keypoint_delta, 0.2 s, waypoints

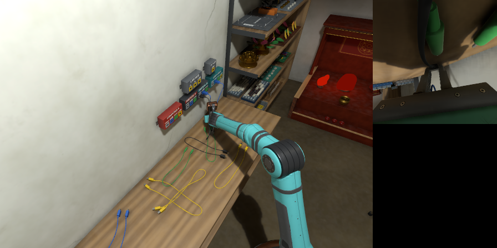R 109 1018 1148, -8 59 80, -100 0 -9, 20. Camera 1037, -4 68 73, 100 6 0

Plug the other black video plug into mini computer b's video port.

R538492468481500497521500501
